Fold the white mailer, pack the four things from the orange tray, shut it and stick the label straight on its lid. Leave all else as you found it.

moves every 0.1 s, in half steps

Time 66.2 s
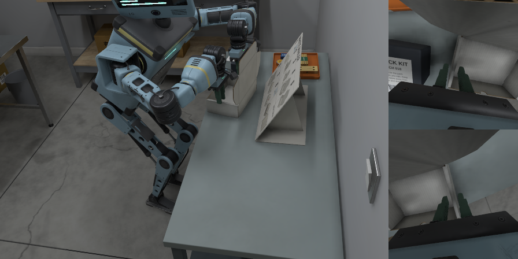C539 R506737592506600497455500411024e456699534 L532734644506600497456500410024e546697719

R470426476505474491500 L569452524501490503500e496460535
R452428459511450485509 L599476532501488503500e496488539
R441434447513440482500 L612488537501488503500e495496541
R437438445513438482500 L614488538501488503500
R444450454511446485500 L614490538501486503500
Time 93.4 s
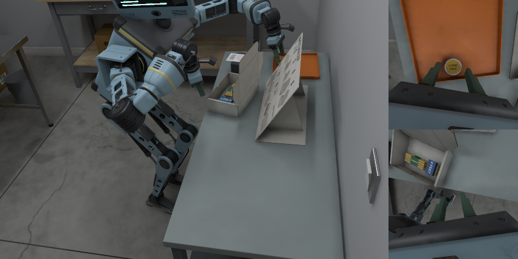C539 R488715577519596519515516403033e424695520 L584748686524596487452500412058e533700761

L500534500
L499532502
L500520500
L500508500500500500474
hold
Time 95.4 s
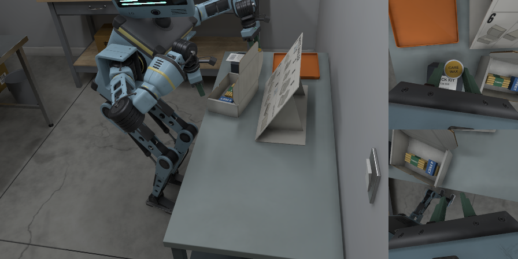C539 R487715577519596519515516403033e423694520 L550725665525596487453500412044e538690750

L428512409
L445516399
L457520392502502501500e525494381
L464520387e516494377
L467518386e506498378
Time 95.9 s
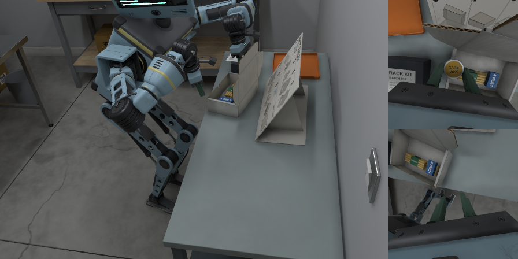C539 R488714577519596519515516403033e424694520 L536730636524596488452501412044e546688720

L466518390e498504388
L471516407e492506405
L479512428e490504429
L491506460e494500466
L496502486
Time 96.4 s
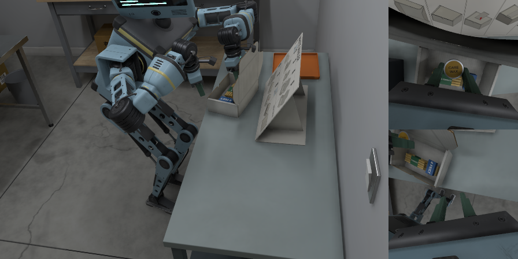C539 R488714577519596519515516403033e424694520 L530733617524596487452500412044e544689698

L500502500
hold
L502506501
L502538501
L501572503500498500500
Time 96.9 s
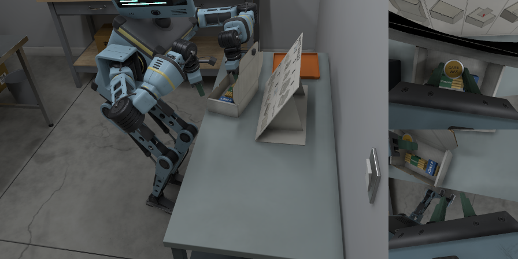C539 R487714577519596519515516403033e424694520 L531739618524596487452500412044e544691698

L499580502
L500570500
L498554499e501524503
L499538502
L499518502
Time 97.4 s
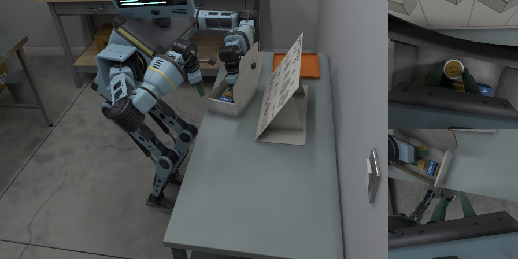C539 R487714577519596519515516403033e423694520 L530754618524596487452500412044e545700698

hold
hold
L501500498500500500514
L501500498500500500509
hold
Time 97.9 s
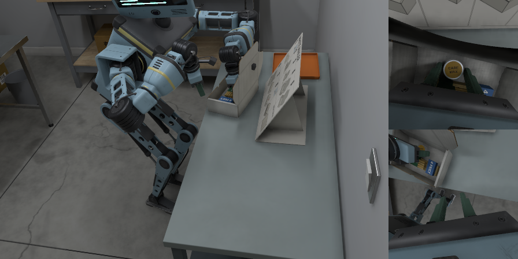C539 R487715577519596519515516403033e423694520 L531754618524596487452500412053e545700698

hold
L499490502
L496472502
L494452503
L491438504
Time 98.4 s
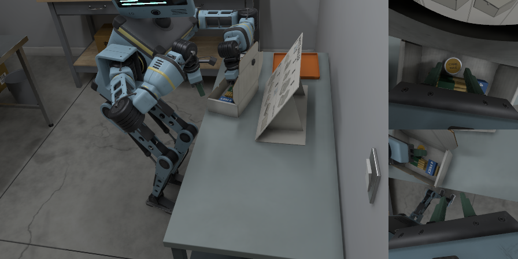C539 R488714577519596519515517403033e423694520 L529747618524596487452500412053e545698698

L491428504
L491426504e497454501
L493434505
L494446503
L496466502
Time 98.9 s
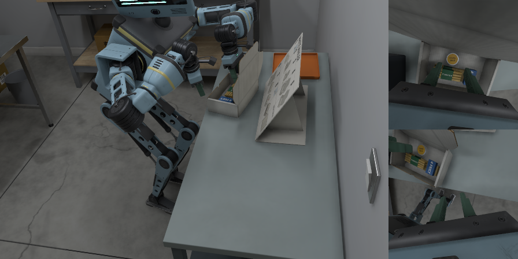C539 R487715577519596519515517403033e423694520 L527730619524596487452500412053e544687698

L497484501
hold
L500500500
hold
B496500499
B485502497
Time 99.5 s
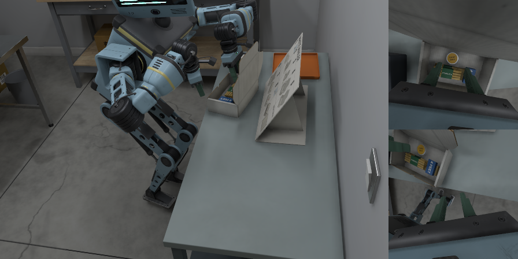C539 R487715577519596519515517403033e423694521 L526729619524596487452500412053e543686698

B469505494
B456508491
B448510489
B448510489
B454508490
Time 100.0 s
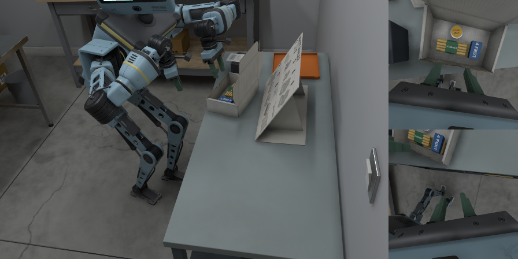C539 R463714590520596519512516402033e399694534 L504728631524596486449500414053e526686708

B466506492
B481503496
hold
hold
hold
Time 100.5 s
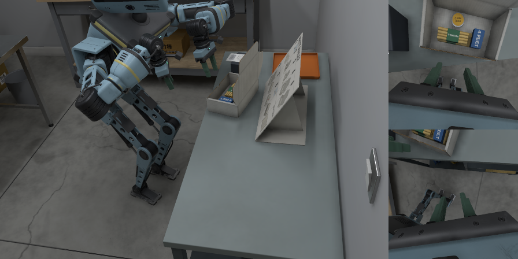C539 R457715593520596518511517402033e389694540 L498729634524596486448500414053e518686712

hold
hold
hold
hold
R524494491515516506511 L520492517499510502480
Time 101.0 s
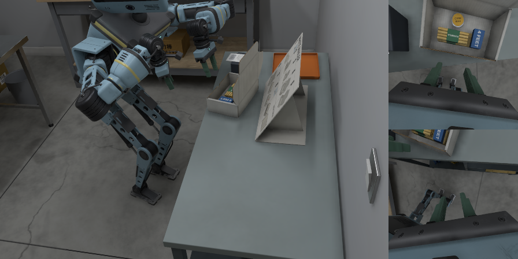C539 R457714593520596519509518402033e389694540 L498728634523596486447500415053e518686712

R549486482534536513500 L542482538497520505500
R573482478550552517500 L563476555495526509500
R588480472558562520500 L574472564496532511500
R592478468561566522500 L578468568496536511500
R592476468563566523500 L580466569495536509500e498504591
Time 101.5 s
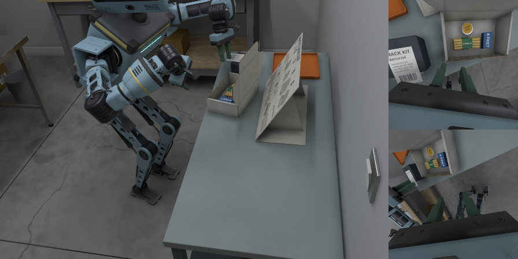C539 R478709586523581554455558432044e396698541 L517721651510597477426492433033e521689735

R592476468563566523500 L580468569495536509500e493500579
R591478470563566523500 L577468566495536509500
R588478475564566525500 L568474558497530510500
R583478481566560526500 L551480543496522507500
R577478491571542532500e540520514 L527488525499514502500
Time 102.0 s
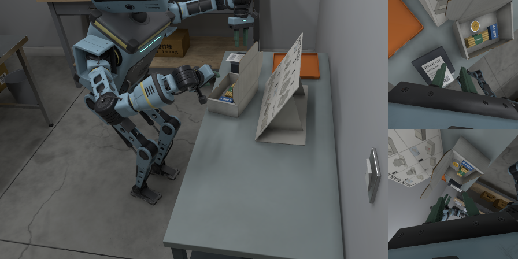C539 R502703580545550574420560509044e404703544 L535714666495596473412483456033e520690751

R573480498579524539500e562520524 L509496508
R569482505584514542500
R562484508584512539500e561552538
R551486509570512531500e550564538
R540490507553510524500e536560534
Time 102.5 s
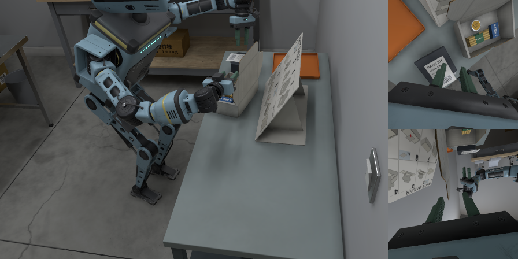C539 R519698582546506589411508546044e420714553 L535714666496596473411484457033e520691751

R521494503531506514500e520536521
R506498501
hold
hold
R512500519
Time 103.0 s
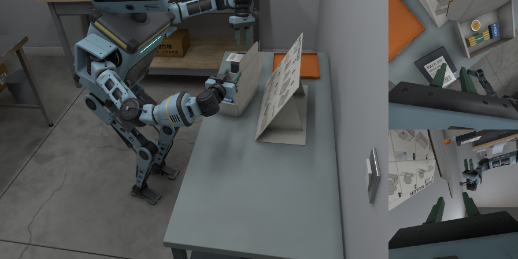C539 R521698582548500588412500548044e422718555 L535714666496596473411484457033e520690751

R525500537
R529500545
R527500541500500500460
R515500525500500500460
R507500508500500500461
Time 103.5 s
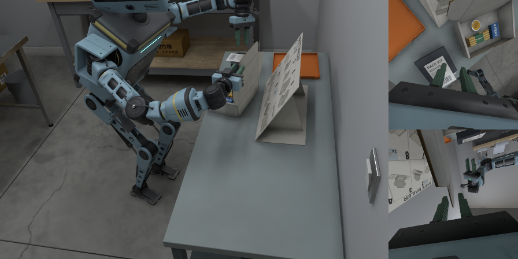C539 R527698592547500588412500547017e427719559 L535714666496596473411484456033e520691751

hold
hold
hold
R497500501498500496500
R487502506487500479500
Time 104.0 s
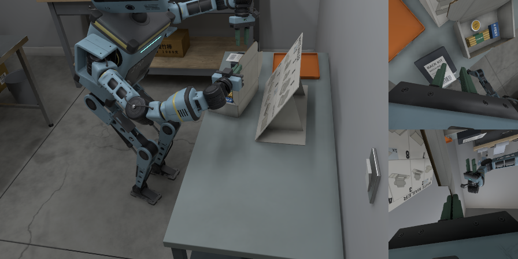C539 R526698592548500588412504548002e427719559 L535714666496596473411484456033e520691751

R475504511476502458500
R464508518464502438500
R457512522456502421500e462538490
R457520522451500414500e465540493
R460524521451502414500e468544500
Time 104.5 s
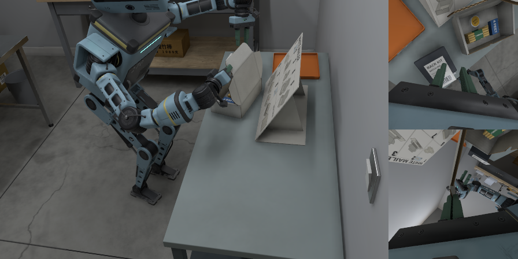C539 R516701597548500588438571534002e418728557 L535714666496596473411484457033e520691751

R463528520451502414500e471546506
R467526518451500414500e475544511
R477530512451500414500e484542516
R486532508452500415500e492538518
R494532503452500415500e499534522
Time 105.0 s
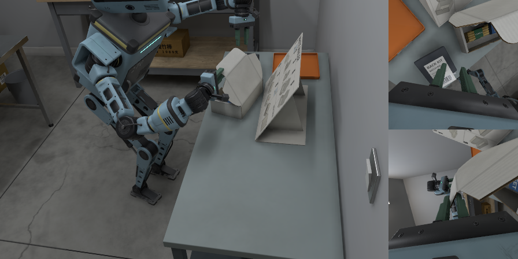C539 R509709601548500588513599493015e413740560 L535714666496596473411484456033e520691751

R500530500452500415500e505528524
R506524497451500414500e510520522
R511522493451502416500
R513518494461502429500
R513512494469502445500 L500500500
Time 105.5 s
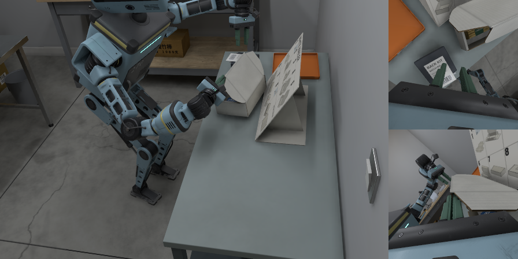C539 R511714600547500588573556461002e415746566 L535714666496596473411484456033e520691751

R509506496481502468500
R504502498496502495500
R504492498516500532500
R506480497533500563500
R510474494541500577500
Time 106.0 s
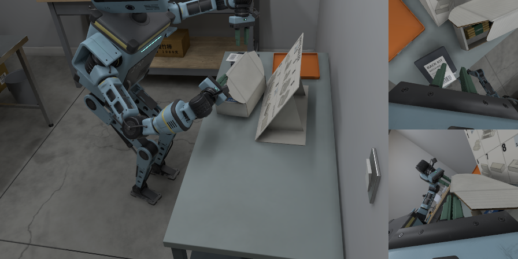C539 R513712599547500588558575469002e417744566 L535714666496596473411484456033e520691751

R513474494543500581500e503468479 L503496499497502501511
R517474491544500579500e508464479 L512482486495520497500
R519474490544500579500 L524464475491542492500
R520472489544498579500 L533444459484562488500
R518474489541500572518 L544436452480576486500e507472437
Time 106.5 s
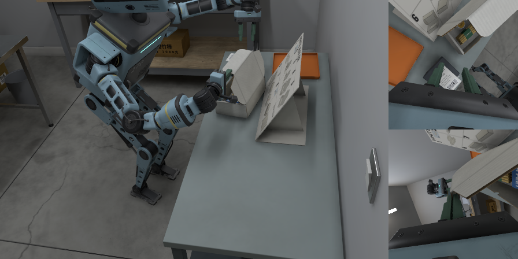C539 R518705597547501588487599506002e420734562 L541704660490594467401487492044e521689745

R510482494527500546500 L553448448481576485500
R503494495 L559466446481572485500
R490500478 L560492449484558488500
R474500453498500499500 L557514457489544491500
R472498445476490481500 L538518474495526493500
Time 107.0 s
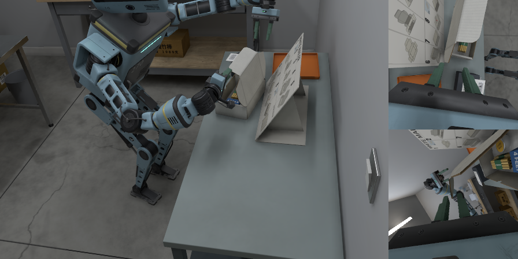C539 R515703589547502588476596511020e419732559 L555700647479591463412498547044e520683722

R479494453449476461524
R488490465431468448500 L503502502499500497500
R494490471425466442500e545402498
R494490471423464441500
R492490470421464440500
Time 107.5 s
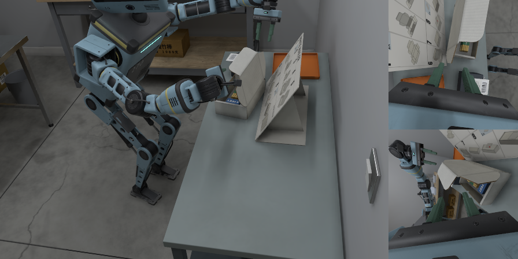C539 R512701579530542586530581450044e429710558 L556701647480591463412500548044e519683720

R494492471421464440500
R497494473420464442500
R507500476421456452500
R515506481421446468500
R520510489429448482500
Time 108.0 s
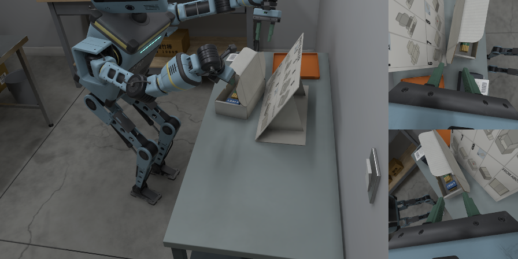C539 R513700572525582552579514441044e433695560 L556701647480591463412500548044e519683720

R522512494442458492500
R514510496465474496500
hold
hold
hold
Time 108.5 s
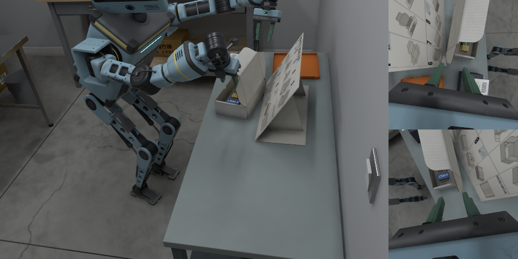C539 R515702571520591538588500453044e437688565 L556701647480591463412500548044e519683720

R509510501492500486500e478518478 L499510497494494487500
R515520502486500473500 L494522494487490474500
R515526502485500470500 L491526495485488470500e509536579
R518530506491500479500 L493530489488492481500e504524553
R519540511496500491500 L497540482e502524513
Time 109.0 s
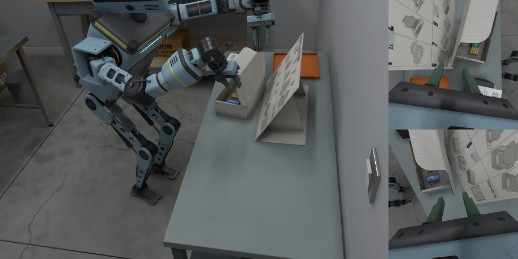C539 R519709572537588529586479454044e431696559 L555708644500589453411521540044e521689733

R521546515 L500548477498500499500e503526490
R521544515500500500460 L501544475498500499460e502522489
R513532510502500501460 L500532484500500500460
R505508503500500500466 L500510493500500500464
hold
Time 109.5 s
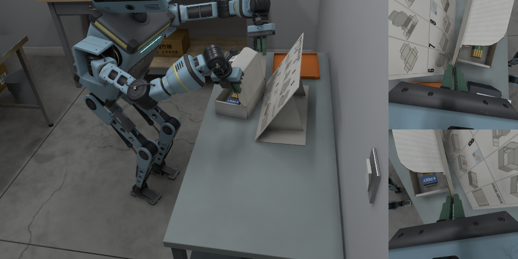C539 R523716575537588529586479454003e432701560 L555715640500588453411521540003e522694731

hold
hold
R500500500500502500500
R495498501504508505500 L499498502501494505500
R490498506509516512500 L495498504505488515500
R486496508513526517500 L491496504506478522500
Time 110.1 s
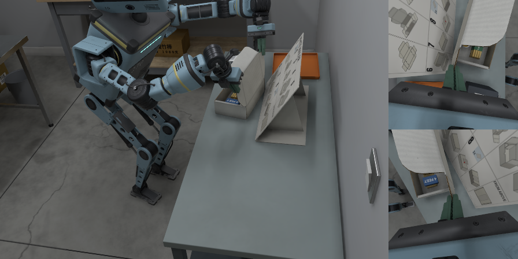C539 R522716576535589529584484448002e433700560 L554715640497589454408516537002e522694730

R482496511516536521500 L488496505508470526500
R481496512514546524500 L486496504511462525500
R482496515513554526500 L485496503514452524500
R485496519509562521500 L481496501512442519500
R485496521503566515500 L478496499510436510500e499484513
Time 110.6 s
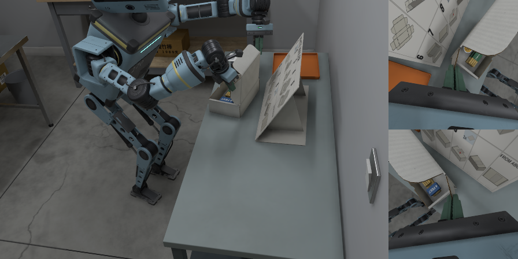C539 R518715579530592525553506416002e432701560 L550714641495592461400494498002e522692728

R485498526497568505500 L471498497506432501500
R483500529493570496500e481504485 L467500497502430492500
R481504533491570488500 L462506499496432486500
R480506535489570482500 L460508498492432482500
R483510534492570477500 L461514496488430481500
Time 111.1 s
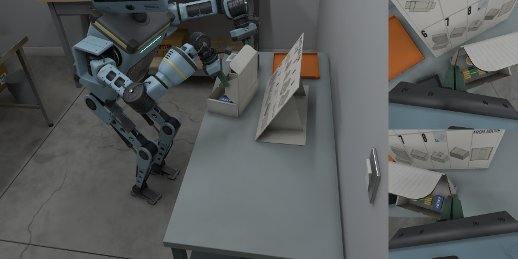C539 R513716588544590495491498400002e428703557 L541715640528590466421502438002e521689733

R485514533494568474500 L462516494483432481500
R480522530492558463500 L461526500475444472500
R471532530483544449500 L458538508467458458500
R467542525478524443500 L460548516464476451500e502536508
R466546519473510443500e466534483 L467554520467490449500e502528508
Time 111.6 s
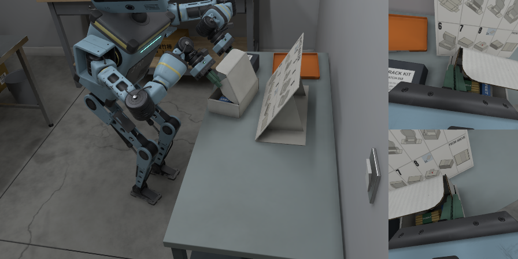C539 R506723596568562461449501414002e427712557 L530721641570562464456498410002e522693732

R472548512473502447500e466528483 L476554518474498450500e500528500
R480544507475500455500e472546493 L482552515478502455500e500548493
R486532504483500469500 L490538510485500470500e500548496
hold
L502508504
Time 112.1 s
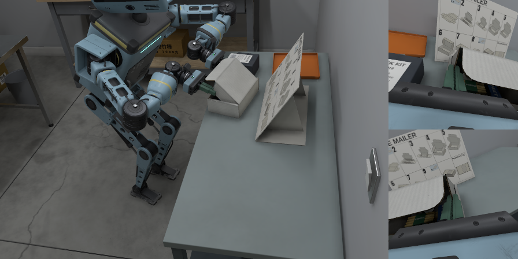C539 R501732599584528453451503413002e421721555 L525730643585527455454497411002e522702731

R502500497500500500500 L502506504501498503500
hold
hold
L500500500502500501500
hold
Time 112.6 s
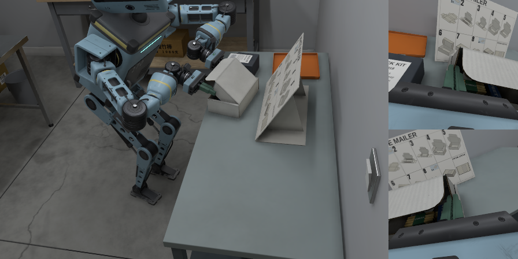C539 R501732599584528454451502413002e420721555 L525730643585527455453498412002e522702731

L500500500499500502500
hold
L500500500500500500500
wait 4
L500500500500500500514
hold
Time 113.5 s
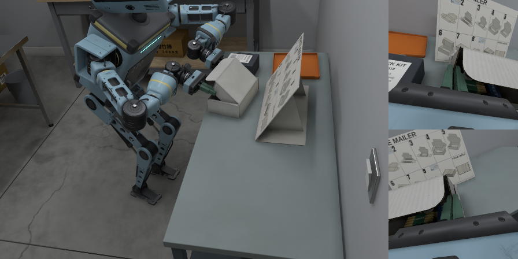C539 R501732599584528453451502413002e420721555 L525730643585527455454499411013e522701731

hold
hold
L493500505499498502500
L478498515499492502500
L477492535505486512500
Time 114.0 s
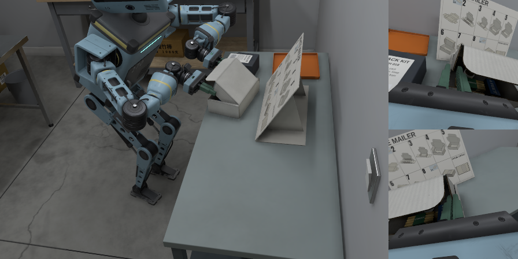C539 R501732599584528453451502413002e421721555 L522730646586529458457497410016e522702730

L497486561516482532500e502480533
L509474568529494545540e499456566
L505458540541530540540e493438591
L497444512548562533533
L495438497547574527500
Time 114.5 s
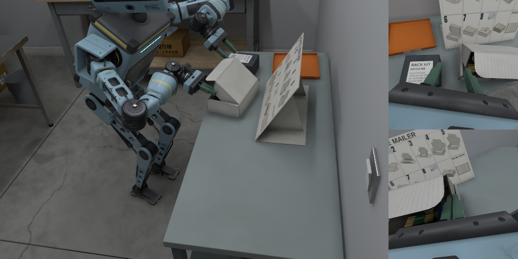C539 R501732599584528453451502413002e420721555 L522719656562568460436513424057e520691747

L491436488545574526500
L488446472545576526500
L486458460547576527500
R500500500 L485478443546574524500
L483498425543570522500
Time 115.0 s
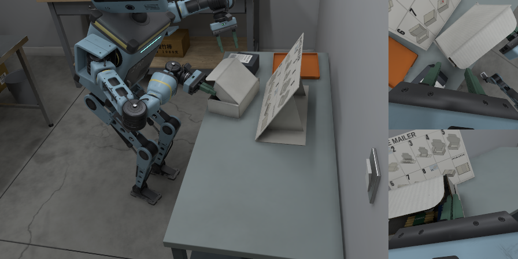C539 R501732599584528453451502413002e421721555 L519709646515594469401513490057e520680740

L483510418541566521500e493484364
L483512425537558519500
L488510433532552516500
L489512438529548514500
L489524455520536505500
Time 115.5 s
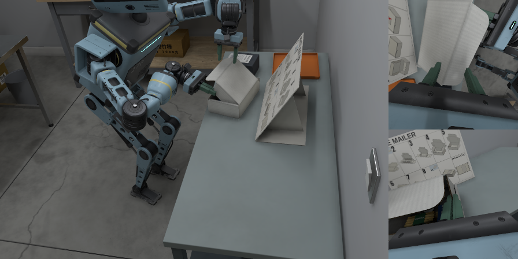C539 R501732599584528453451502413002e421721555 L514712627490600501409491540057e514678704

R500500500501500498514 L490540473509522496500
L493542492501510491500
R496500502 L496534500496504491500
R481494510500504500500 L499522502497500494500
R465488512501508503500
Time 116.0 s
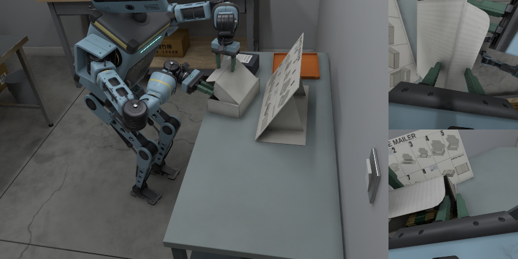C539 R499731600583528452449503414016e421721556 L513720625497600502412496547057e513681700

R458488480512512523500
R460490442522512543484e469468470
R487486435509482544500 Le500492504
R521484448492444534500
R537484457485426526500 L500504500498500496496
